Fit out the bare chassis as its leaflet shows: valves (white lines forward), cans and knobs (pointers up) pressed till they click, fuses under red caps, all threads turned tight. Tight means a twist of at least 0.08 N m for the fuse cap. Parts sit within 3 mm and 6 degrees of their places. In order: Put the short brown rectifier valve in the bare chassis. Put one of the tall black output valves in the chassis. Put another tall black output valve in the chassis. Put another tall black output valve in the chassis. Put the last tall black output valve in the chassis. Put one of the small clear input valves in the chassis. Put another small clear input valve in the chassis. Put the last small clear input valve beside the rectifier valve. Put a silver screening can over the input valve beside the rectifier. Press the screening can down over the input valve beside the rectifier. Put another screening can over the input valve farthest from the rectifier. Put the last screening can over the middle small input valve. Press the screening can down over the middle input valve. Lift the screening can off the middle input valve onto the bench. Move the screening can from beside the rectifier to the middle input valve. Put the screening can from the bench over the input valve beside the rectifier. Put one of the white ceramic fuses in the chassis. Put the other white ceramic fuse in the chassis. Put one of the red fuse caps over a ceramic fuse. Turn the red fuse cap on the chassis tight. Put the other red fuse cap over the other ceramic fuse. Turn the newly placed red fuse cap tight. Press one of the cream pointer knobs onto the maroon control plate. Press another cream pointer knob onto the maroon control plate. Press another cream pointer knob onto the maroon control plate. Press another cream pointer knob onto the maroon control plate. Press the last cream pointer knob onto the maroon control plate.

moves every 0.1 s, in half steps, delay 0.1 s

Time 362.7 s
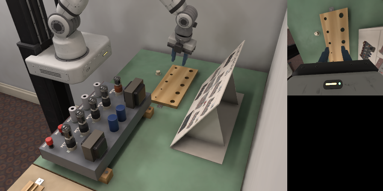C539 R533665516489598514593515467040e471549525

R597516532483416492500
R601514532482418494500
R606516531483426496500
R609520529488434496500
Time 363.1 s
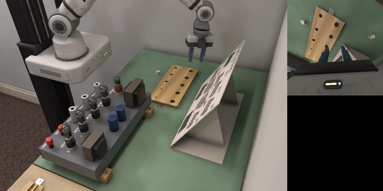C539 R555668523490599495597511523040e483561534

R612528525492444495500
R609534520497454495500
R606546512504466495500
R599554505511478495500
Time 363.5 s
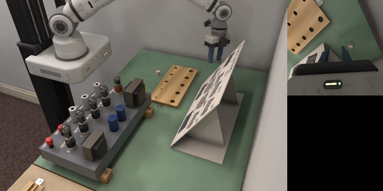C539 R578675528496599490583509555040e495581537

R583558498515488493500
R563554496516494492500
R536538497513498494500
R514526496
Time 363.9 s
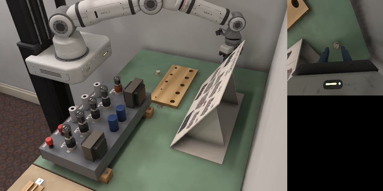C539 R592686528499600500579501561040e502604534

R505512497
hold
hold
hold
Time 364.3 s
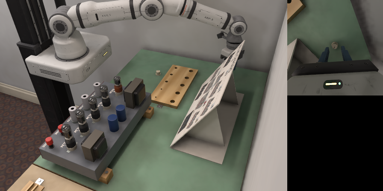C539 R592688527500600500579500561040e503606534

hold
R498508501500504500500
R498518501500506500500
R498528501500508500500
R498534501500506500500
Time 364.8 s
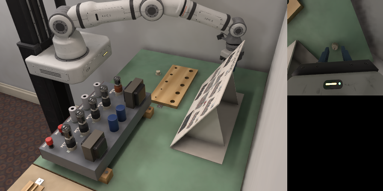C539 R592691527500600500581500558040e503608534

R498530501500504500500
R500518500
R500506500
hold
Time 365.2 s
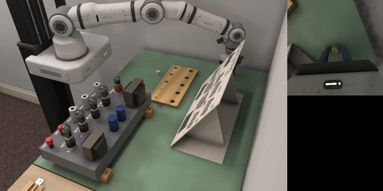C539 R592695528500600500582500557040e503611534

hold
R500500500500500500460
hold
hold
hold
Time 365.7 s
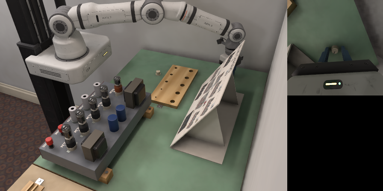C539 R592696528500600500582500557036e503611534

hold
hold
hold
hold
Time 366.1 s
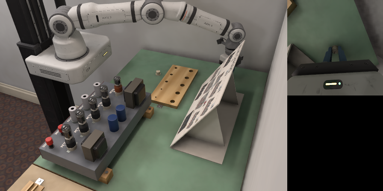C539 R592696528500600500582500557019e503611534

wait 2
R500488500
R500476500
R500462500
R497456499
R500464500
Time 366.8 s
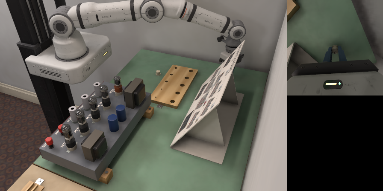C539 R592690528500600500582500557019e503606534

R500478500
R500490500
hold
hold
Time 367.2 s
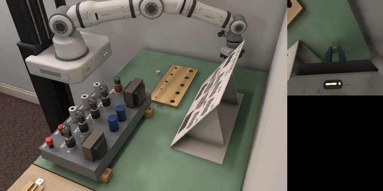C539 R592686527500600500582500557019e503605534

hold
B499500500
B494500500
B485500500
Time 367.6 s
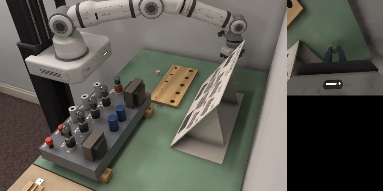C539 R591686528499600500582500557019e502605534

B475500500
B465500500
R498498501 B456500500
B448500500
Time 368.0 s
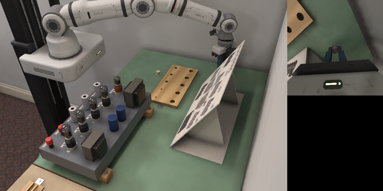C539 R579686534499600500582500557019e489605540

B442500500
B438500500
B436500500
B436500500
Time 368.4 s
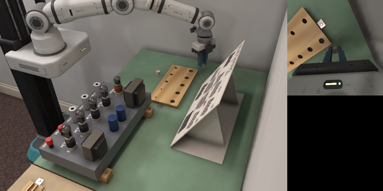C539 R556686545500600500582500557019e466605551

B439500500
B443500500
B449500500
B457500500
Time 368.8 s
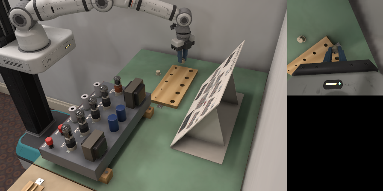C539 R534686555500600500582500557019e444605561

B466500500
B476500500
B488500500
hold
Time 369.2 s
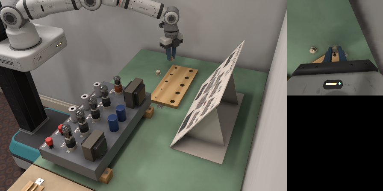C539 R524686559500600500582500557019e435605566

hold
hold
hold
hold
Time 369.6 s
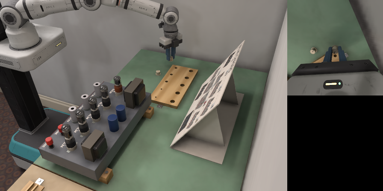C539 R524686559500600500582500557019e435605566

R499498498500502500500
R492492495506510499500
R483484492513520499500
R467474480526540500500
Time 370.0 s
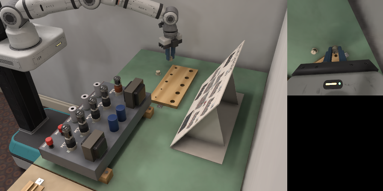C539 R523685558500600505586497550019e434600564

R450468472536556501500
R436466464542568503500
R426472463542574507500
R422480461542576512500
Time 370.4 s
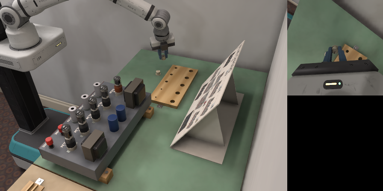C539 R510679552507595531600491504019e426582552

R421488459540576515500
R422490456538576516500
R422492456537576518500
R422490454537576518500
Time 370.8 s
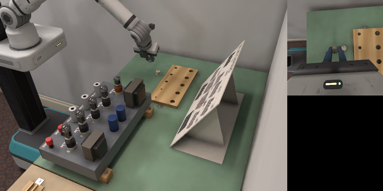C539 R494676543520585549586509450019e415569541

R424488453537574518500
R425484450537574518500
R424482448538574519500
R425482447539574518500
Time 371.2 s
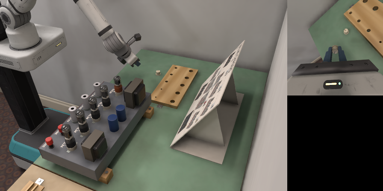C539 R478673532539574555545536419019e403560532

R426484449541574517500
R428488451544572518500
R430492454547568516500
R432496457551566514500
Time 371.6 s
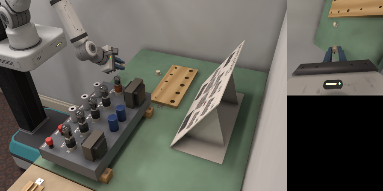C539 R463671522559563551496565424019e392555524

R435500460554566512500
R440504459556564508500
R442508458557564505500
R445510456558562502500
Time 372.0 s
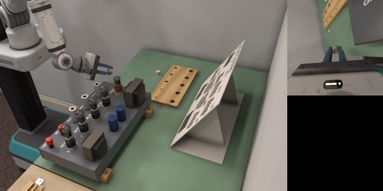C539 R450671513577548541463587466019e384557514

R447510455559562501500
R451512450561562496500
R452514448560562494500
R450516441559562490500
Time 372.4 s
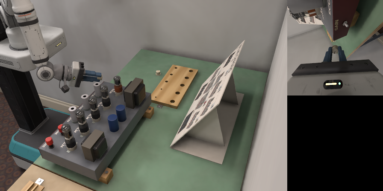C539 R439674503592533520463590524019e377563503

R450518437557562486500
R450520434556562480500
R453522430555560475500
R457522426553558468500
